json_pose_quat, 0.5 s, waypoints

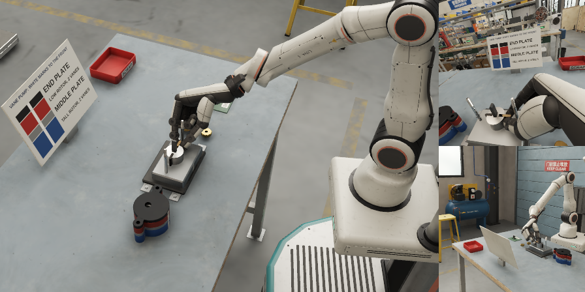R 613 -12 63, 27 66 -71, 93 -38 0, 0, tips 21 55 176, 24 78 178, 9 61 96, -13 57 86, -30 57 77. Base. Camera 479 975 1097, 2 -69 -72, -100 -7 4
{"arm": {"position": [0.613, -0.012, 0.063], "rotation": [0.213, -0.766, -0.516, -0.319], "gripper": 0.000, "thumb": [0.021, 0.055, 0.176], "index": [0.024, 0.078, 0.178], "middle": [0.009, 0.061, 0.096], "ring": [-0.013, 0.057, 0.086], "little": [-0.030, 0.057, 0.077]}, "base": [0.000, 0.000, 0.000]}

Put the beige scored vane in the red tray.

{"arm": {"position": [0.613, -0.015, 0.093], "thumb": [0.022, 0.064, 0.173], "index": [0.025, 0.069, 0.175], "middle": [0.009, 0.062, 0.090], "ring": [-0.015, 0.058, 0.081], "little": [-0.030, 0.059, 0.072]}}
